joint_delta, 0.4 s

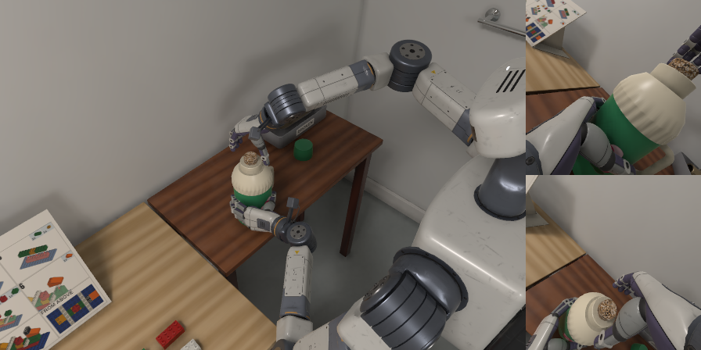R joints 101 16 -97 88 66 -70 68, 620 27 259, 0 0 -100, 98 18 0, 92, tips 15 -7 124, 21 100 125, 4 100 126, -13 100 121, -28 100 104. L joints 21 18 -53 97 -46 -56 156, 614 28 86, 77 -58 -25, -61 -79 -3, 96, tips 18 13 123, 23 -109 122, 5 -108 125, -11 -107 121, -28 -102 104. Torso joints 669. Base. Camera 7 562 1010, 51 -48 -72, -71 -71 -3

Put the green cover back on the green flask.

R518582513554485484576501t500499500i500500500m500500500r500500500l500499501 L500500501498503502502495t495458501i498535505m500524501r500514503l500500500 B500500500
